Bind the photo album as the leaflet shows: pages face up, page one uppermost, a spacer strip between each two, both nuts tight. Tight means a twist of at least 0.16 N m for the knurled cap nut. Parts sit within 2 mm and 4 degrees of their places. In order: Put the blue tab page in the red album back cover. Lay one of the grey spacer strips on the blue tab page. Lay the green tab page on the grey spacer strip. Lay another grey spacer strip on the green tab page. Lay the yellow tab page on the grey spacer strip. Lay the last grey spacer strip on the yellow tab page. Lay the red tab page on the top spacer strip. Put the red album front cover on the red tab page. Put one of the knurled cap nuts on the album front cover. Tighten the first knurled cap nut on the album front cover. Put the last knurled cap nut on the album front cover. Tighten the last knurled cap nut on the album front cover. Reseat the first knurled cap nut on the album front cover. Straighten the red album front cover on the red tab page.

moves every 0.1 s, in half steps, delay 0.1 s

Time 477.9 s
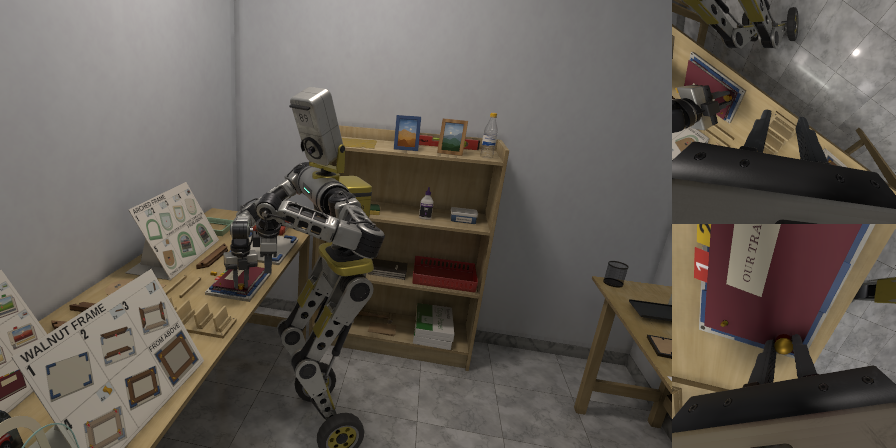C521 R426702625500600500593500537024e421659696 L457654569496596526515526405036e529622555

R500500500500432500507
R500500500500412500500
R500500500500402500500e489484502
R500500500500398500500
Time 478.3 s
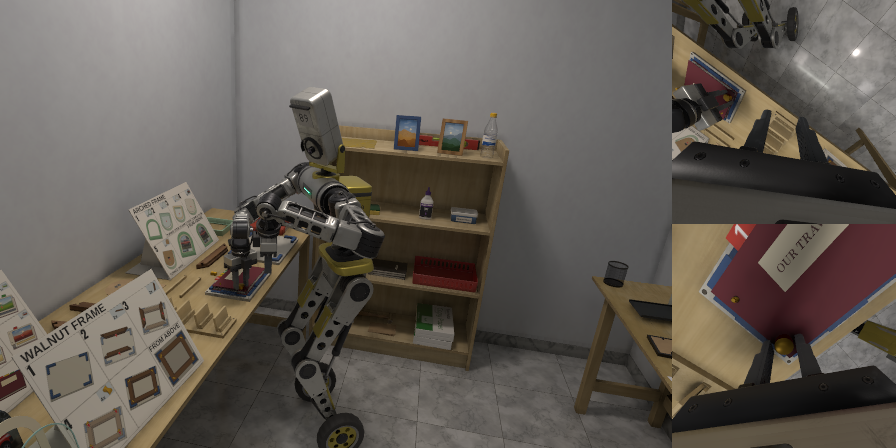C521 R426702625500600500561500579031e419656696 L457654569496596526515526405036e529622555

R502500501500396500500
R502500501500396500500
R500500500500398500500
R498500499500398500500
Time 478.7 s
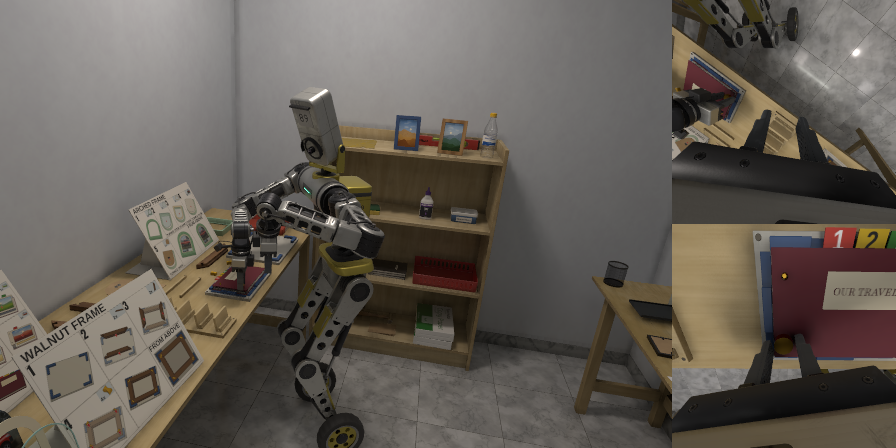C521 R426702625500600500487500599031e416652697 L457654569496596526515526405036e529622555

R499500502500396500500
R499500502500396500500
R500500500500398500500
R500498500500398500500e497490498
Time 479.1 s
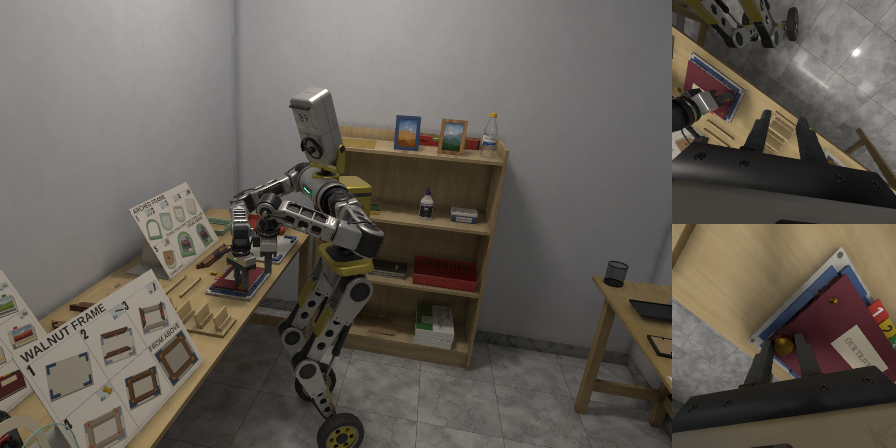C521 R426702625500600500420500560031e414647697 L457654569496596526515526405036e529622555

R500500500501396498500
R500500500501396498500
R498500499500398500500
R500500500500398500500
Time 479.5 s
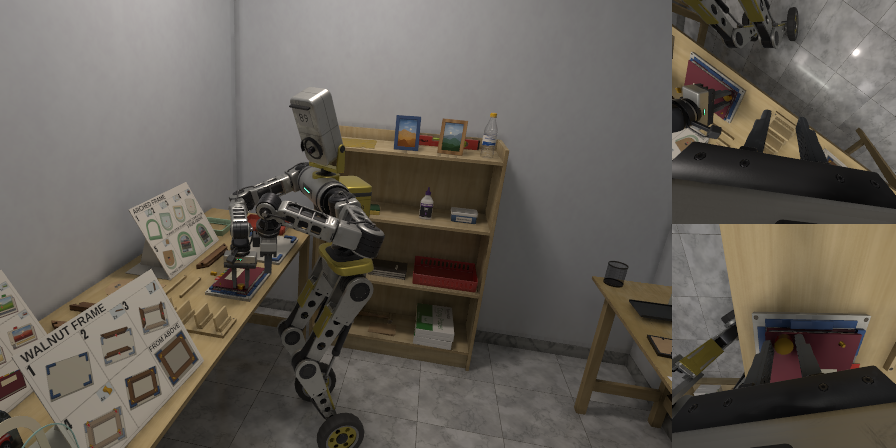C521 R426702625500600500401500485031e413644696 L457654569496596526515526405036e529622555

R500498500498396499500
R500500500500396500500
R498500499500396500500
R501500498500396500500
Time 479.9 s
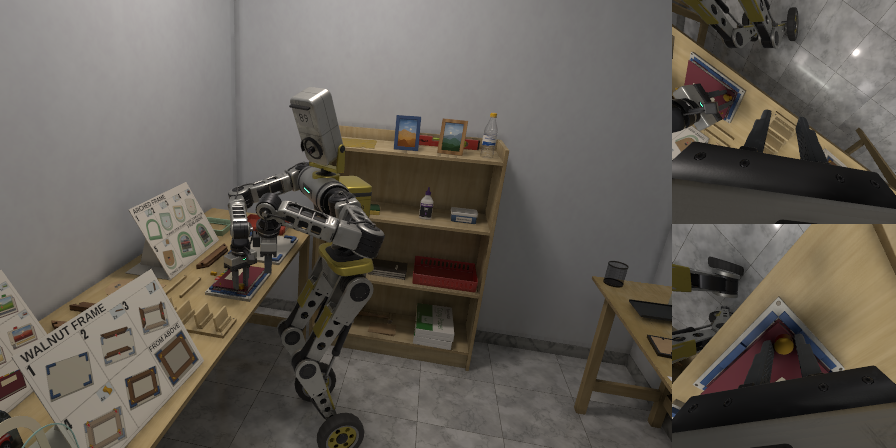C521 R426702625500600500441500419031e412641696 L457654569496596526515526405036e529622555

R500500500500398500500
R500500500500398500500
R500500500500396500500
R501500498500396500500
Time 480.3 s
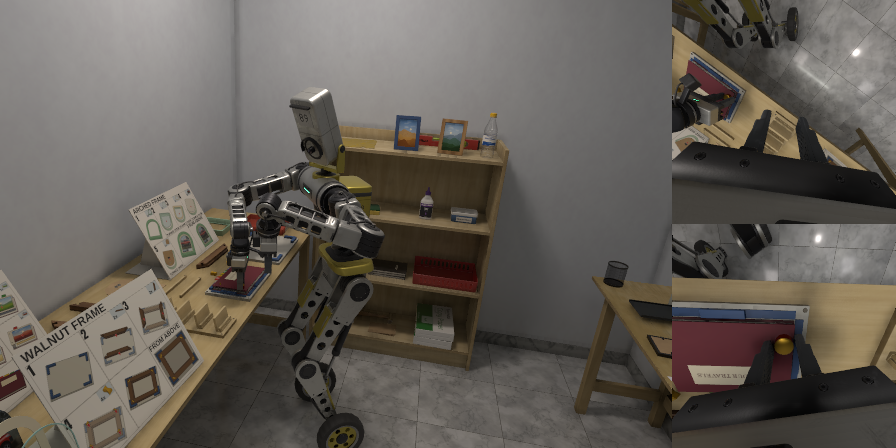C521 R425702625500600500516500401031e412638696 L457654569496596526515526405036e529622555

R500500500500396500500
R500500500500398500500
R500500500500400500500e500500500
R500500500500408500500
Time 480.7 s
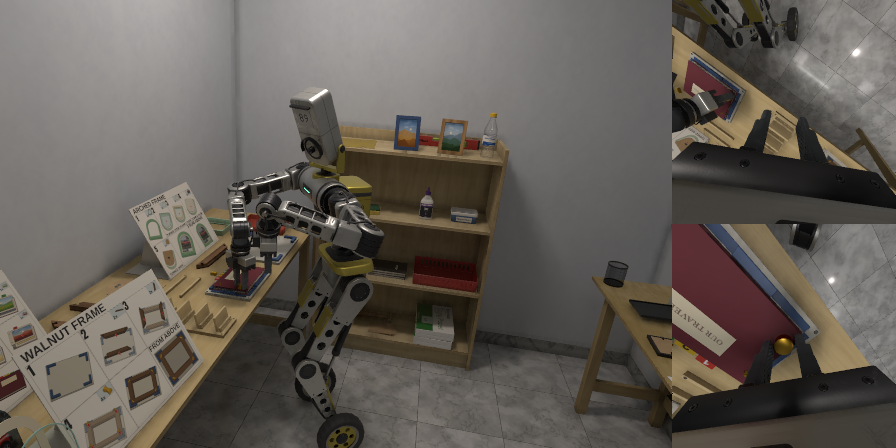C521 R426702625500600500581500442031e411636695 L457654569496596526515526405036e529622555

R500500500500422500500
R500500500500454500500
hold
hold
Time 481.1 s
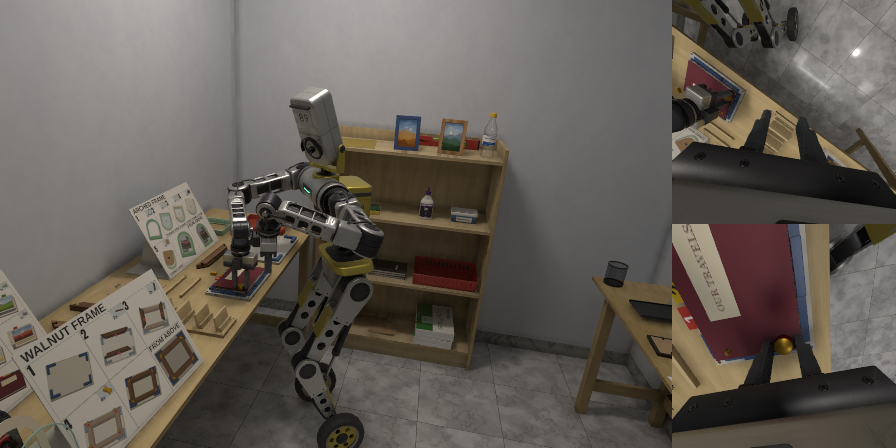C521 R426702625500600500599500485031e411636695 L457654569496596526515526405036e529622555

hold
R500500500500534500469
R500500500500570500500
R500500500500592500500
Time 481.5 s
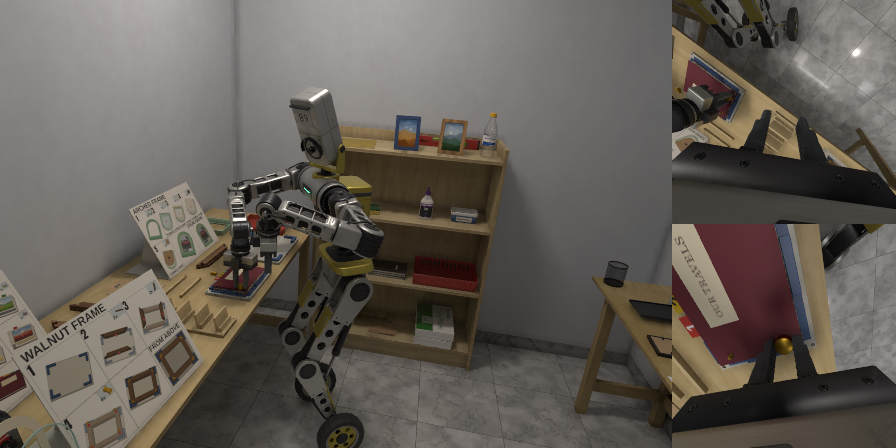C521 R426702625500600500595500467024e411636695 L457654569496596526515526405036e529622555

R500500500500602500500
R500500500500606500500
R500500500500606500500
R500500500500608500500
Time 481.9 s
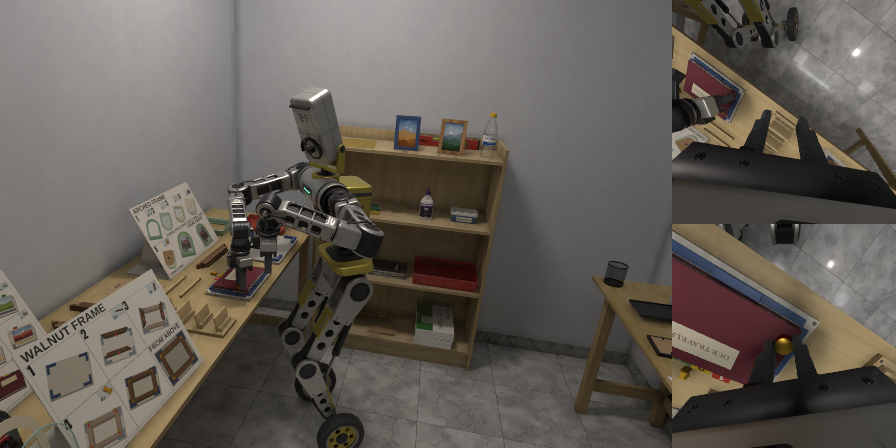C521 R426702625500600500545500411024e411637695 L457654569496596526515526405036e529622555

R500500500500608500500
R500500500500606500500
R500500500500606500500e503518502
R500500500500608500500
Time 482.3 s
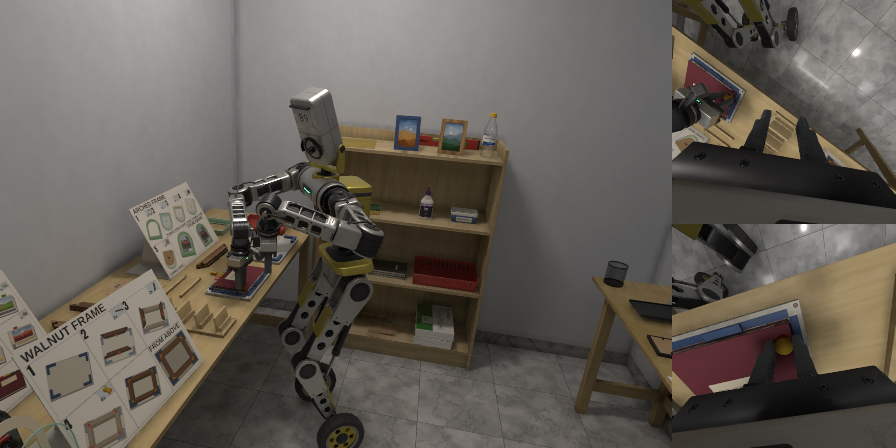C521 R426702625500600500475500403024e412639696 L457654569496596526515526405036e529622555

R500500500498608499500
R500500500498608499500
R500500500500608500500
R500500500500606500500
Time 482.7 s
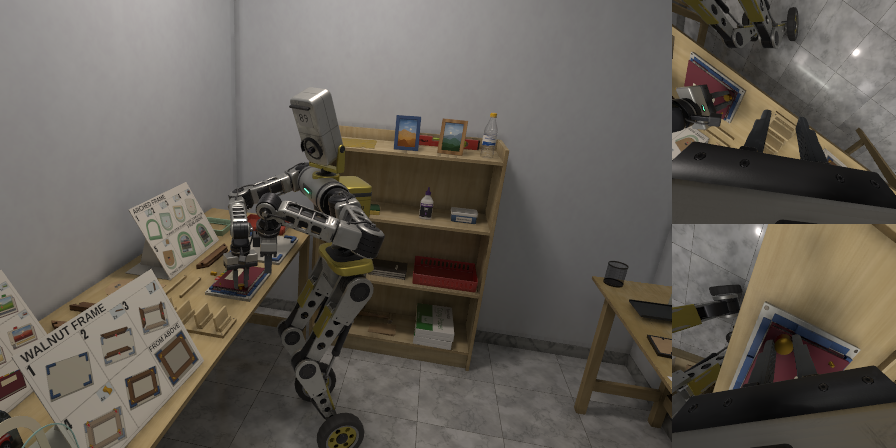C521 R426702625500600500407500462024e412643696 L457654569496596526515526405036e529622555

R500500500500606500500
R500500500500608500500
R500500500500608500500e509522501
R500500500500608500500
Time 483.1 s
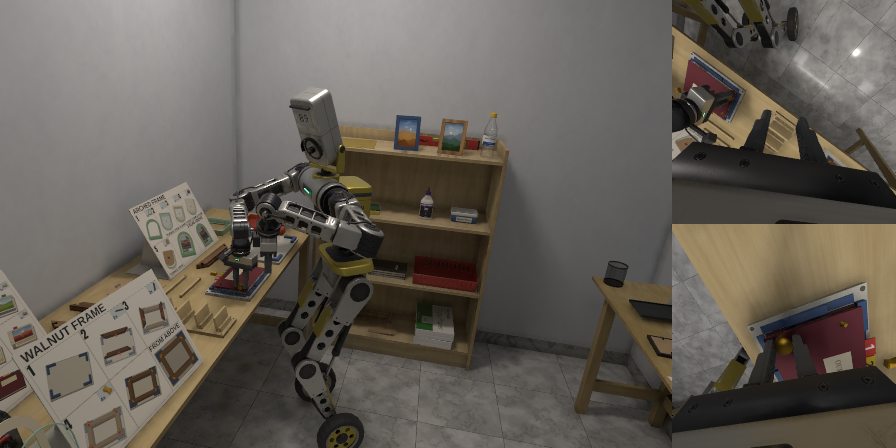C521 R426702625500600500409500542024e413645696 L457654569496596526515526405036e529622555

R500500500500608500500
R500500500500608500500
R500500500500608500500
R500500500500608500500
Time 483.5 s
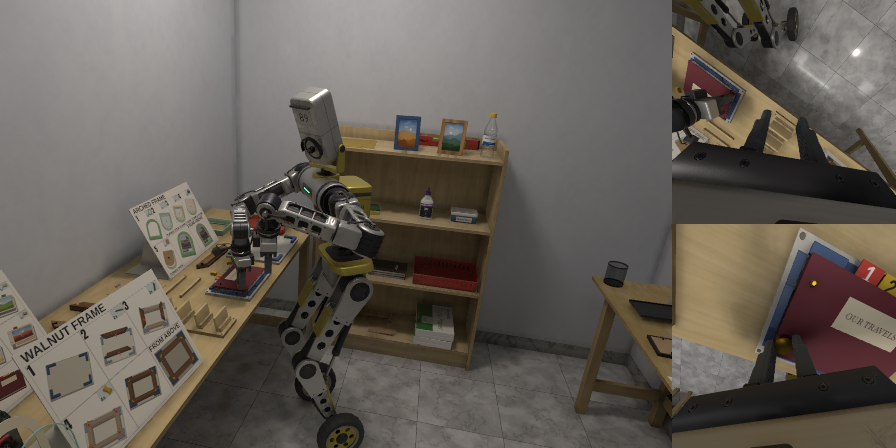C521 R426702625500600500468500595024e415650696 L457654569496596526515526405036e529622555

R500500500500608500500
R499500502500598500500
R502500501500582500500
R499500502500548500500
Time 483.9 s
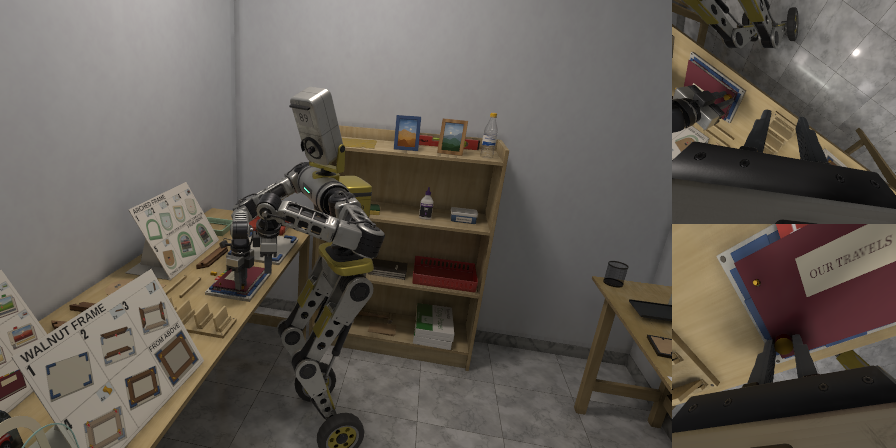C521 R426702625500600500542500591025e417654697 L457654569496596526515526405036e529622555

hold
R499500502500504500500
hold
hold
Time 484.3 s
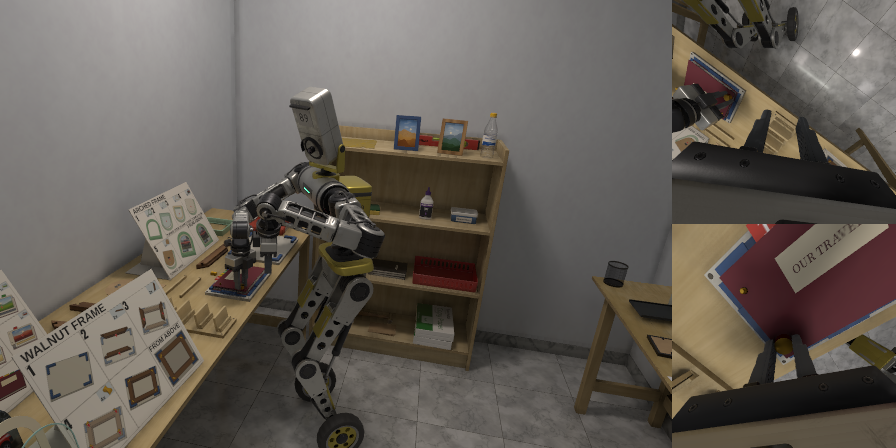C521 R426702625500600499555500584024e418655697 L457654569496596526515526405036e529622555

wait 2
R500500500502524501500
R500500500503550499500
R502500501500558500500
R502500501498556499500e512520501
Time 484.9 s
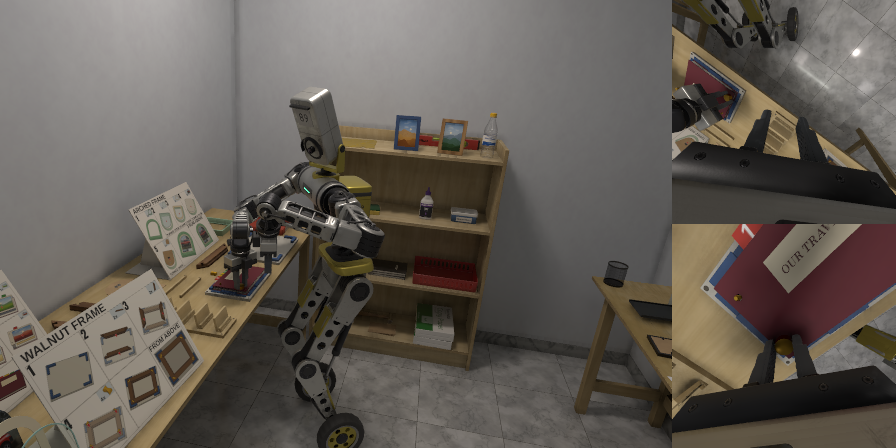C521 R426702625500600501569500572024e418656696 L457654569496596526515526405036e529622555

R500500500500536500500
hold
R500500500500502500500
hold
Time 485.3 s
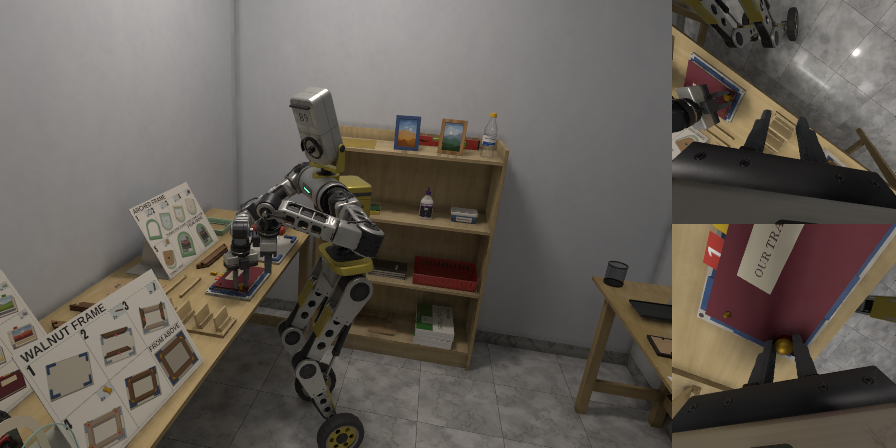C521 R426702625500600500586500551025e420658696 L457654569496596526515526405036e529622555

hold
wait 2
R500500500500500500521
hold
hold
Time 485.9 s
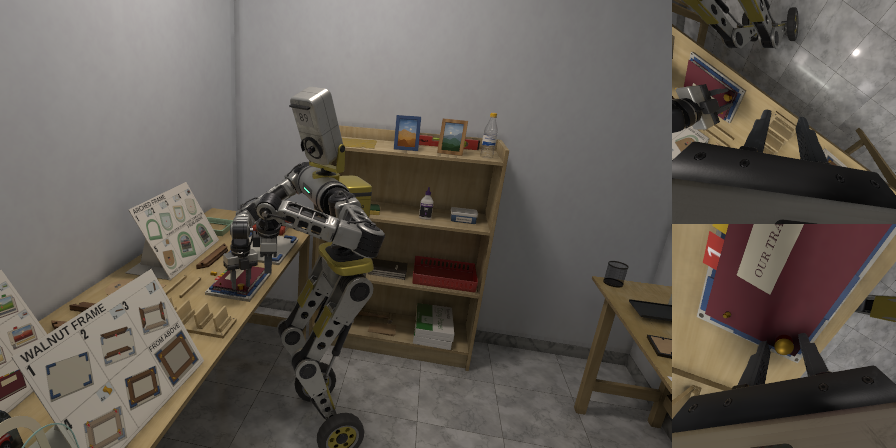C521 R426702625500600500586500551041e420658696 L457654569496596526515526405036e529622555

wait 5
R500500500500500500460
R500500500500500500460
R500500500500500500460
R500500500500500500476
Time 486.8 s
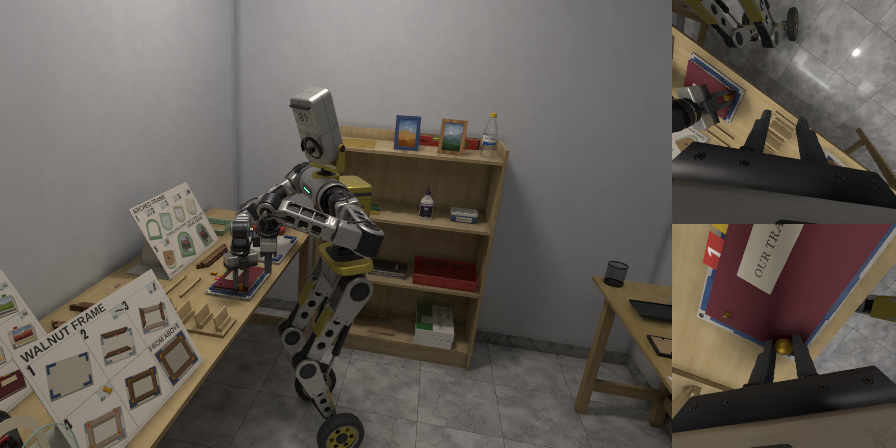C521 R426702625500600500586500551024e420658696 L457654569496596526515526405036e529622555

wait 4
R500500500500502500500
hold
R500500500500504500500
hold
hold
hold
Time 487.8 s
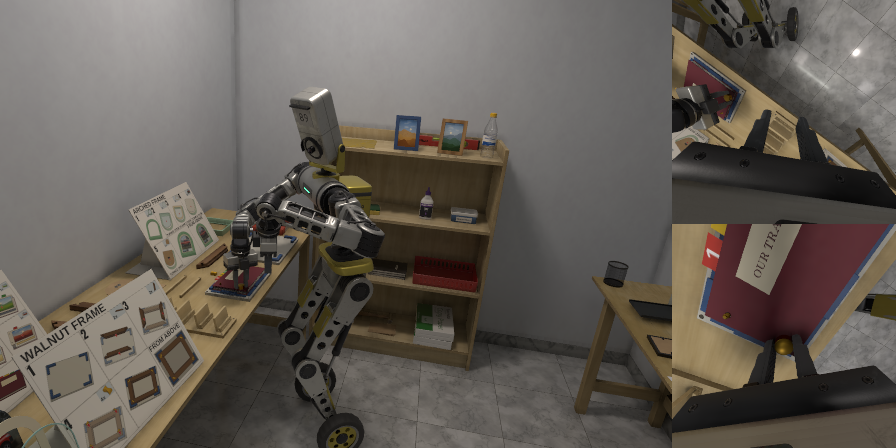C521 R426702625500600500587500550024e420658696 L457654569496596526515526405036e529622555

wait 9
R500502500
R500506500
R500508500
R500510500
hold
hold
hold
hold
hold
hold
hold
R500506500500500500521
R500502500
R500498500
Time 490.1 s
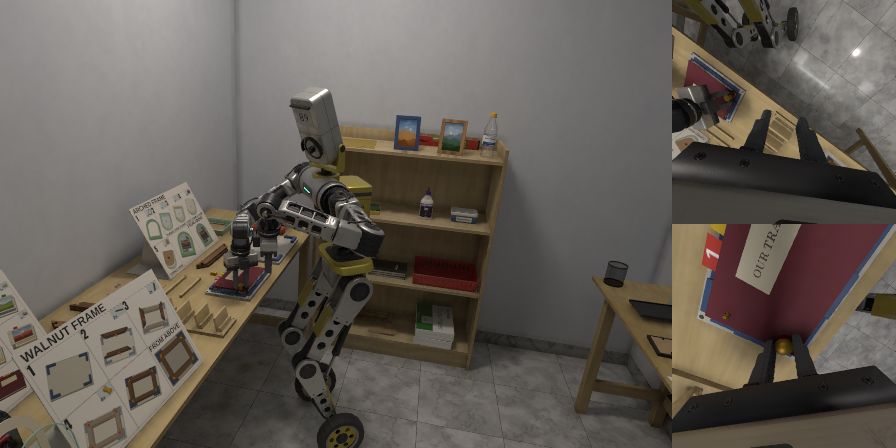C521 R426702625500600500587500550035e420658696 L457654569496596526515526405036e529622555

R500492500
R500474500
R499452502500498500500
R485438512501490503500
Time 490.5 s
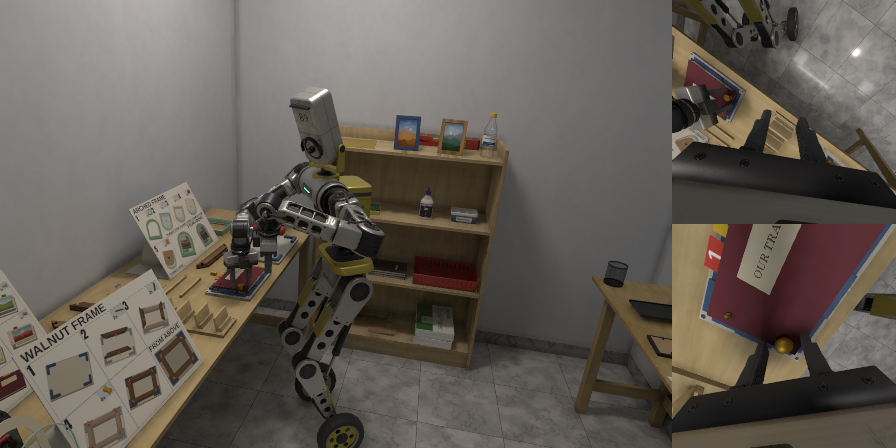C521 R426700625500600500587500550045e420657696 L457654569496596526515526405036e529622555

R467436524501480506500e467456514
R454442532503472507500e455440528
R448450538503468509500e452430535
R447452539502466511500e456426540
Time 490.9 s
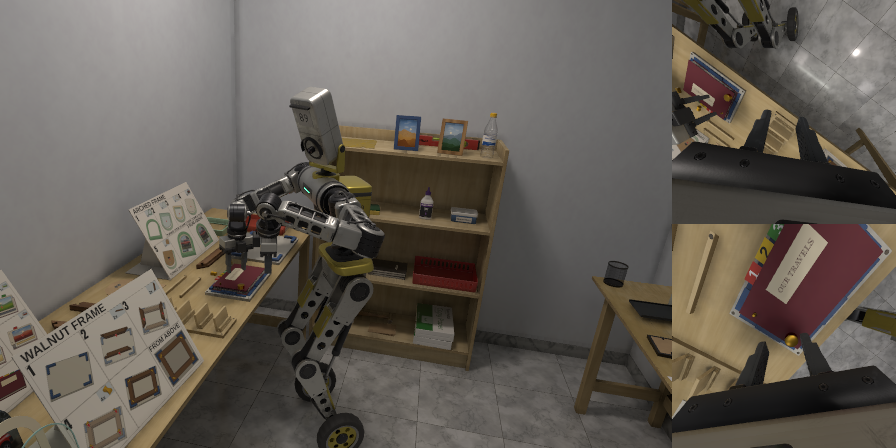C521 R419686630496600501579503561045e413648699 L457654569496596526515526405036e529622555

R446452538503464509500e463424545
R446452538503466509500e471430543
R446452538503466509500
R447450536502466511500
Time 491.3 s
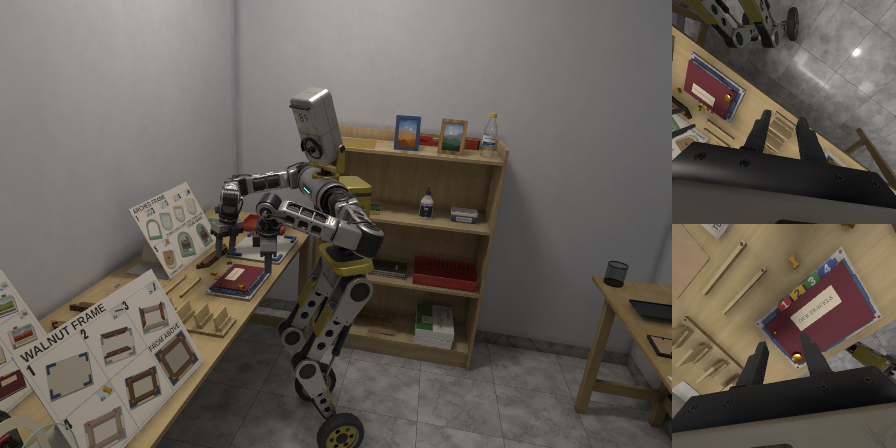C521 R407675638488599500560507580045e404632709 L457654569496596526515526405036e529622555

R447450536504466512500
R447452536505466511500
R447452536503466509500
R446452538502466511500
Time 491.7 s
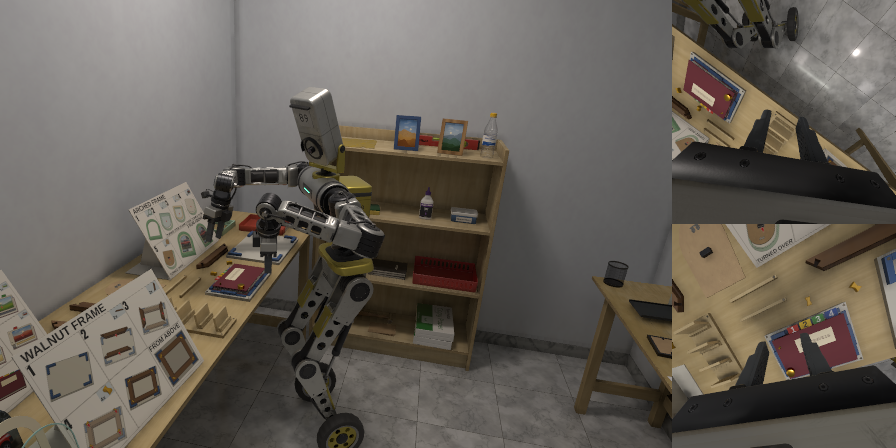C521 R395664647480598499536509593045e401624718 L457654569496596526515526405036e529622555

R447452536502466511500
R447450536502466511500
R447450536503466509500
R451454534503468509500
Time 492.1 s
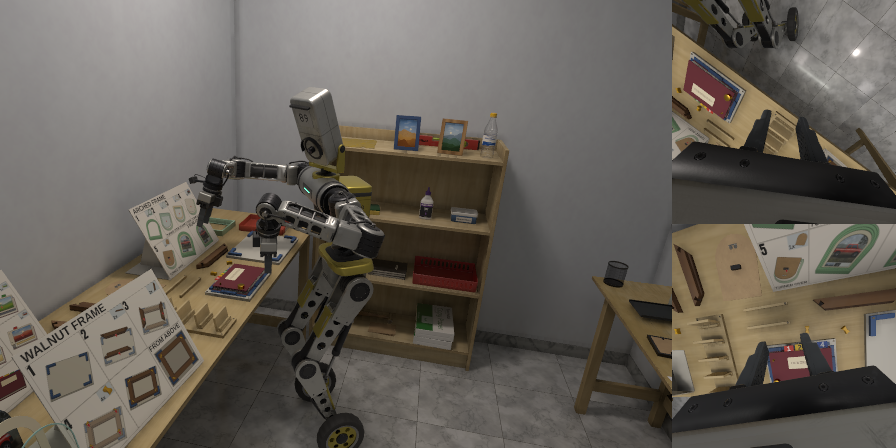C521 R383653655473596494509509599045e400618728 L457654569496596526515526405036e529622555

R454458532503470509500
R466470523502478508500
R478480514501486506500
hold
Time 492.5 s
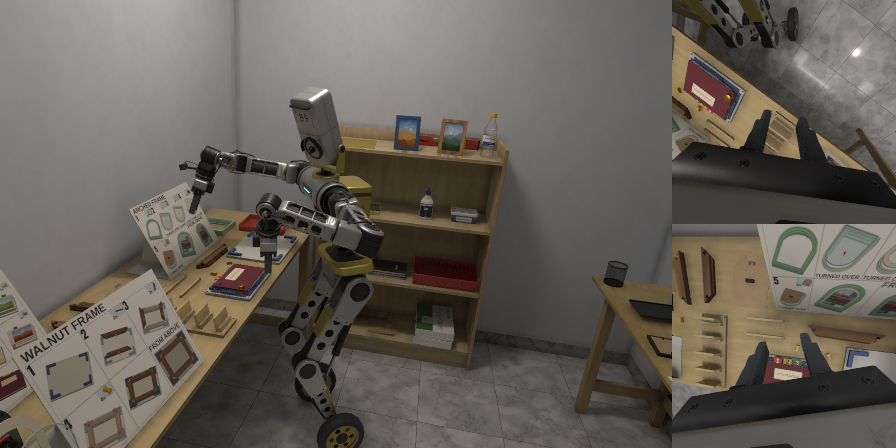C521 R374644662468594489487507599045e401615736 L457654569496596526515526405036e529622555

R497498501
R500500500
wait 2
B498500499
B492500497
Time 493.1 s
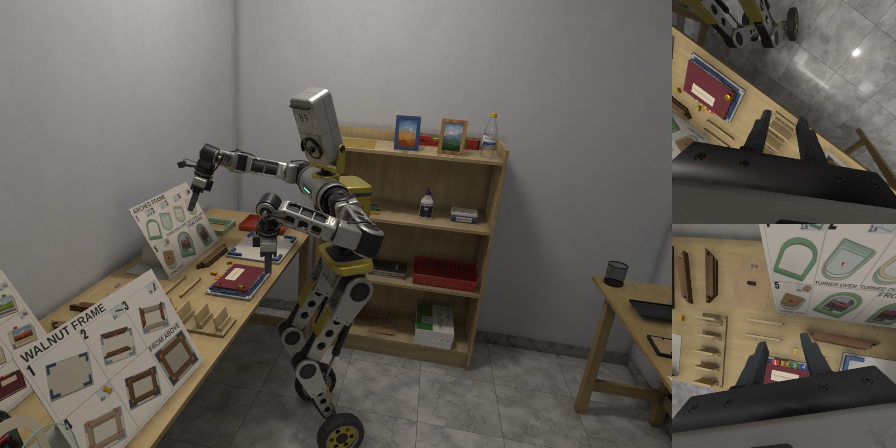C521 R372643662468594489484507599045e401614737 L457654569496596526515526405036e529622555

B484500495
B475500492
B467500490
B459501488
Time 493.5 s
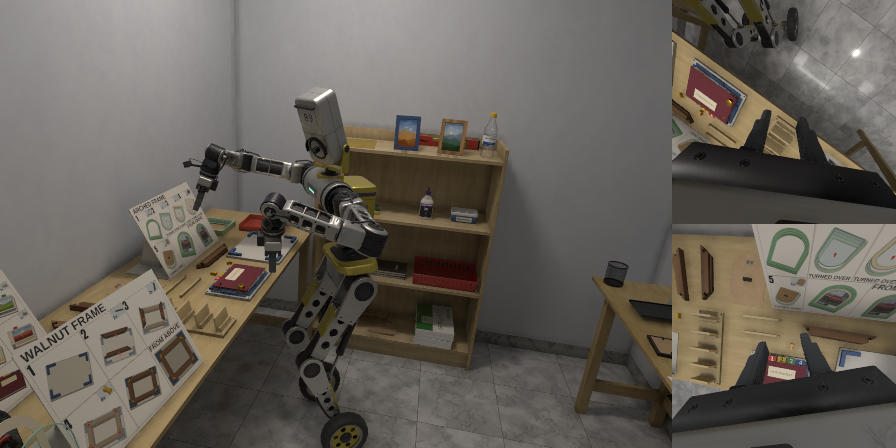C521 R378643667468594489486507599045e408614740 L461654572496596526513526404036e533622557

B453501485
B447501483
B442501482
B438501481
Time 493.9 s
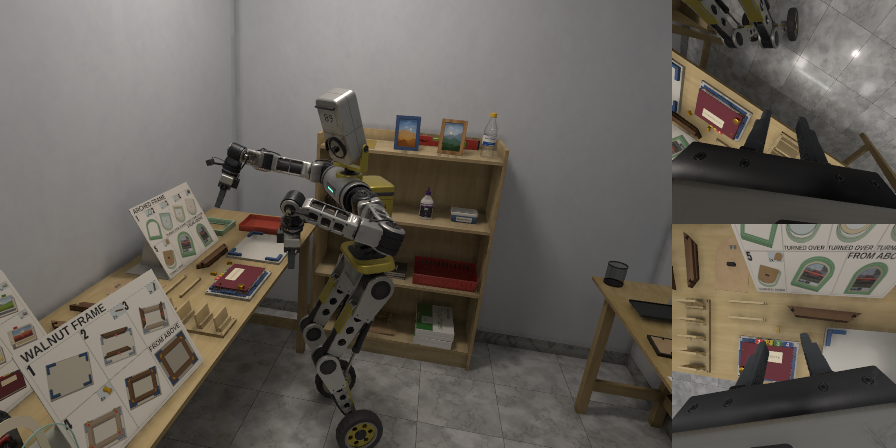C521 R397643679467594491490507599045e430614751 L476654581497596526509526404036e547622562

B435501480
B433501479
B432501478
B432501478
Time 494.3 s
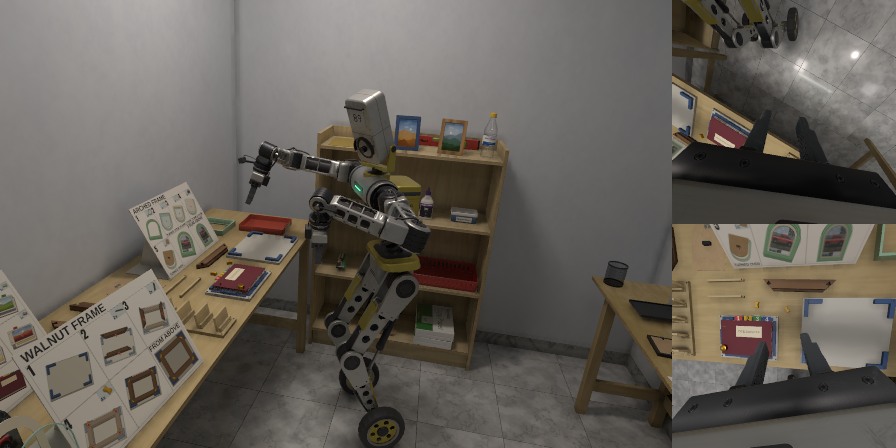C521 R424643695466594493496507600045e461614765 L497654592499596526503526404036e566622569

B432502479
B434502480
L500500500 B438501480
B443501482
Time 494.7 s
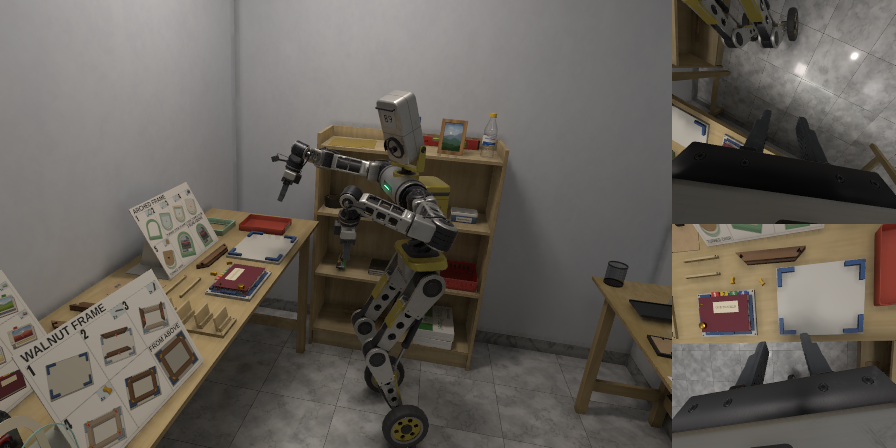C521 R454643709466594495503507600045e496614777 L520654602501596526497526404036e587622575

B448501484
B453501485
B460500487
B467500490
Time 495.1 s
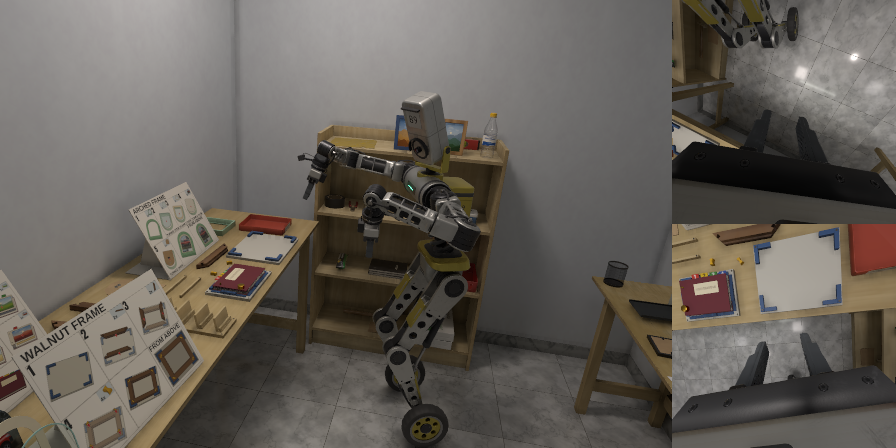C521 R478643720466594497508507599045e523614785 L538654609502596526492526404036e604622578

B475500492
B483500494
B492500497
B499500502
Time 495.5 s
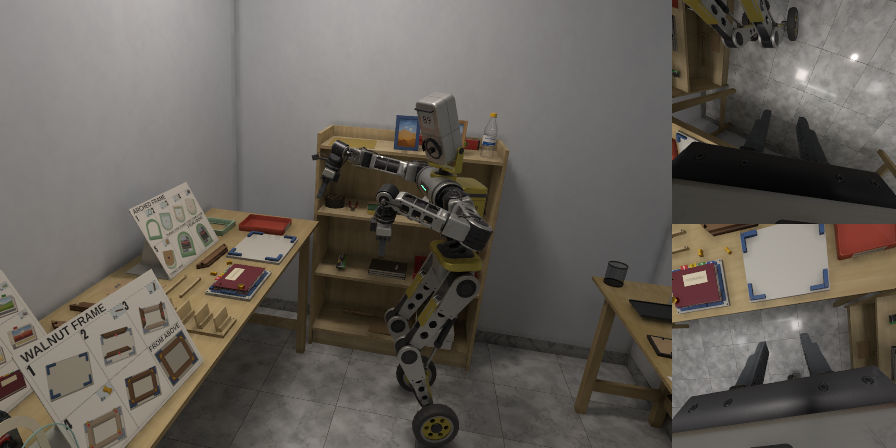C521 R490643724466594498511507599045e537614789 L547654612503596526489526404036e612622580

B504500507
B507500513
B510500520
B514500526
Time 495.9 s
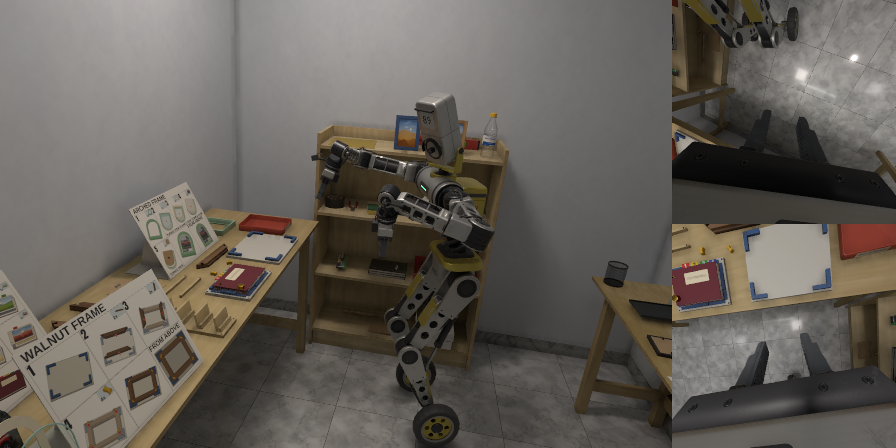C521 R489643722466594497509507599045e534614787 L548654611502596526491526404036e614622579

R499500497 L501500498 B517501532
B520501538
R499500497 B523501545
B526501550
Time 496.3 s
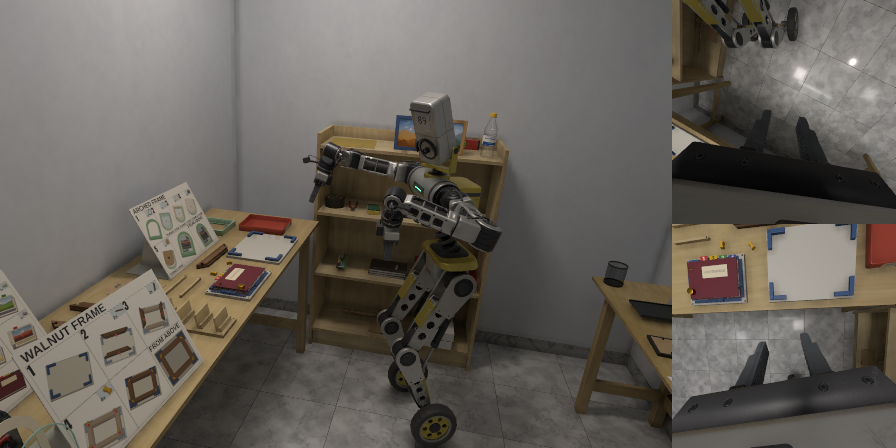C521 R481643707466594494499507600045e520614776 L551654603500596526501526404036e619622578

B529501555
L501502498 B532502559
B534502564
R501500498 B536502568
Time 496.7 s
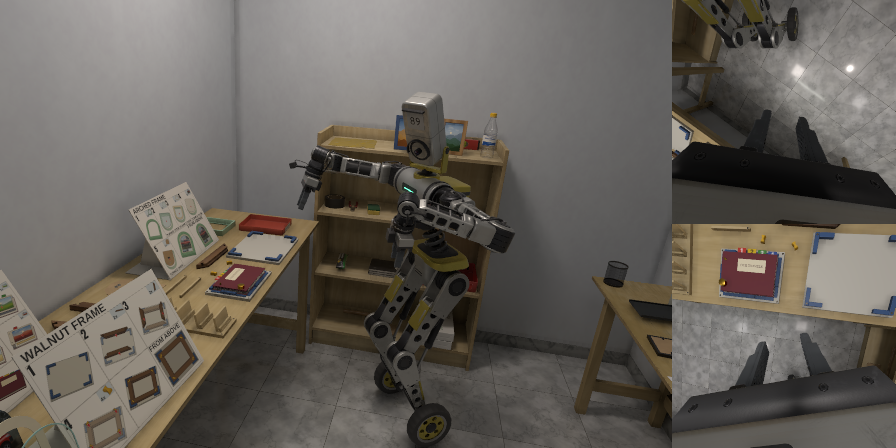C521 R472643685468594489485507599045e497614756 L557654592496596526514526405036e629622577

R501500498 B537503571
B539503574
B541503577
R500500500500498500500 B542503580
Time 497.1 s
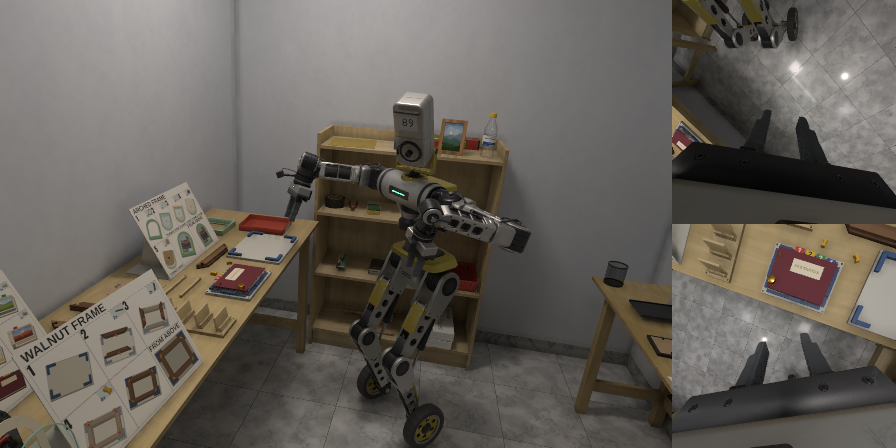C521 R465643645471594481461507592045e474614723 L569654575490596524537526411036e642622578

B542503581
B543503582
B544503583
B544503583
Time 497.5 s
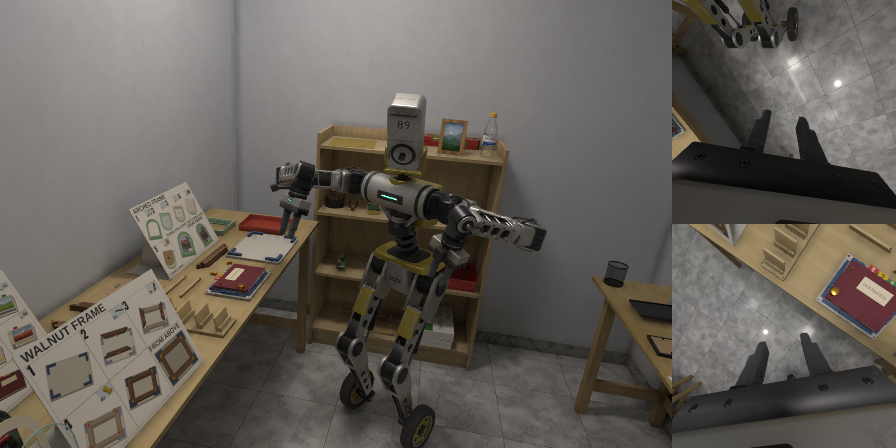C521 R466643608476594475442507581045e457614682 L584654563485596521556526421036e656622583

R501500498 B543504582
B542504581
B542503579
B541502577
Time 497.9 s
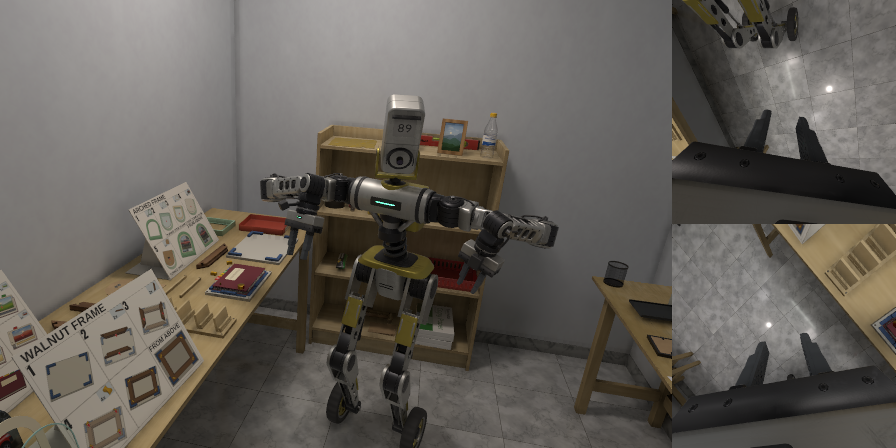C521 R481643562484594470421506561045e451614636 L607654553479596516576526440036e669622591

B539503575
B538503572
B536502569
B534502565
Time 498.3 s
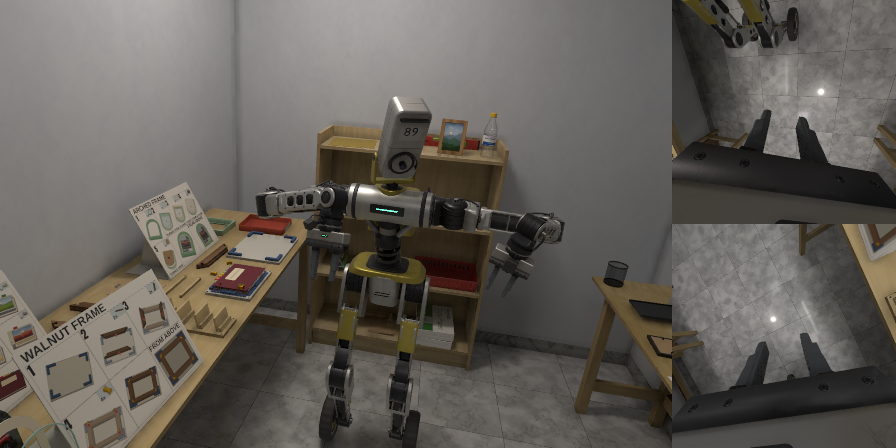C521 R502643530492594467409506541045e456614594 L626654549476596511588526460036e678622601

B532502560
B529501555
R499500502 B526501550
B524501545
